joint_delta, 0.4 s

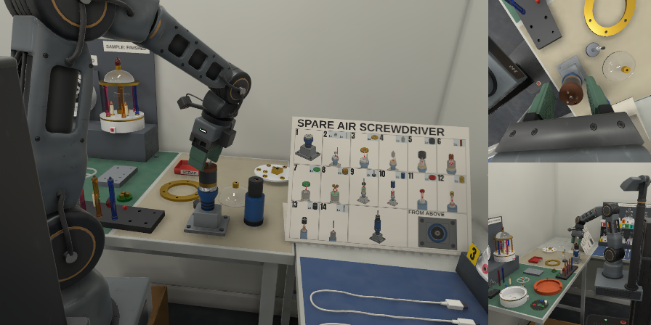R joints 40 5 112 19 68 69, 377 -193 177, 14 27 -95, 89 -46 0, 53. Torso joints 386. Base. Camera -341 -247 447, 93 -5 -36, -4 -100 5

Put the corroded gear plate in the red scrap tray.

R499503505501493498472 B500500500
